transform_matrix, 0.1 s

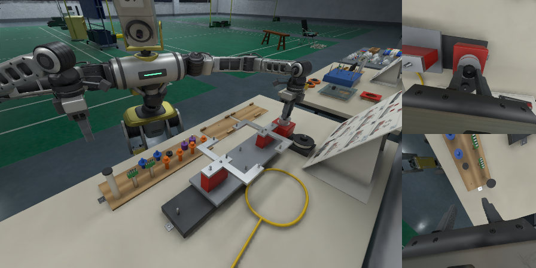R 330 -268 245, 0 0 -100, 100 9 0, 58. L 406 526 138, 0 0 -100, -17 99 0, 27. Base. Camera 879 -180 559, -72 38 -58, 47 88 1
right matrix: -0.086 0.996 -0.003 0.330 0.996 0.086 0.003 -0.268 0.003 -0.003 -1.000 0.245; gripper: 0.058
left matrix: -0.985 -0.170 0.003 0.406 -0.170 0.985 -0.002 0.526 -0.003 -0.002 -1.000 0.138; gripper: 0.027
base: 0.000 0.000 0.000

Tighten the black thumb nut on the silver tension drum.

right matrix: -0.086 0.996 -0.004 0.330 0.996 0.086 0.003 -0.268 0.003 -0.003 -1.000 0.245
left matrix: -0.986 -0.168 -0.002 0.406 -0.168 0.986 -0.008 0.525 0.004 -0.008 -1.000 0.137; gripper: 0.019
